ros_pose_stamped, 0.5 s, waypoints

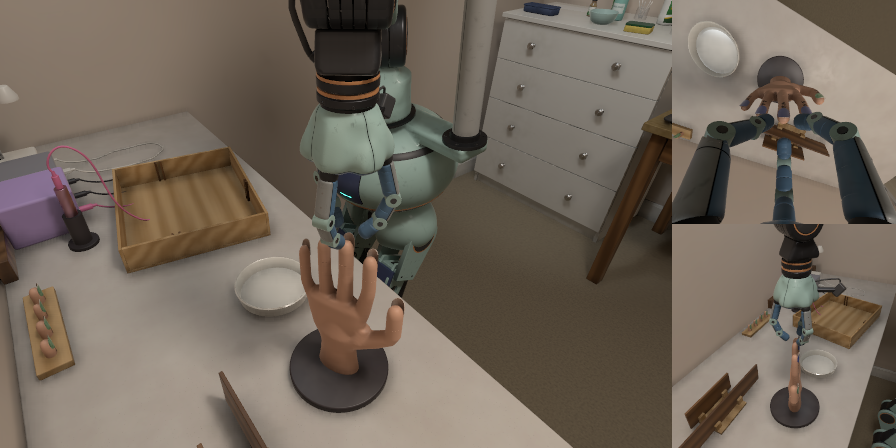R 366 402 277, 0 0 -100, 8 100 0, 27, tips 0 -22 146, 18 11 147, -18 11 147. Base. Camera 610 724 579, -47 -66 -59, -81 58 -1
pose: {position: {x: 0.3665, y: 0.4019, z: 0.2775}, orientation: {x: 0.041, y: 0.999, z: -0.001, w: 0.000}}
gripper: {position: 0.0268}
thumb: {thumb_x: 0.0000, thumb_y: -0.0215, thumb_z: 0.1463}
index: {index_x: 0.0184, index_y: 0.0108, index_z: 0.1465}
middle: {middle_x: -0.0184, middle_y: 0.0108, middle_z: 0.1465}
base: {forward: 0.0000, left: 0.0000, turn_left: 0.000}

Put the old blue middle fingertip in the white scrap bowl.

pose: {position: {x: 0.3668, y: 0.4021, z: 0.2442}, orientation: {x: 0.041, y: 0.999, z: 0.000, w: 0.001}}
gripper: {position: 0.0120}
thumb: {thumb_x: 0.0000, thumb_y: -0.0141, thumb_z: 0.1463}
index: {index_x: 0.0124, index_y: 0.0073, index_z: 0.1467}
middle: {middle_x: -0.0105, middle_y: 0.0067, middle_z: 0.1467}
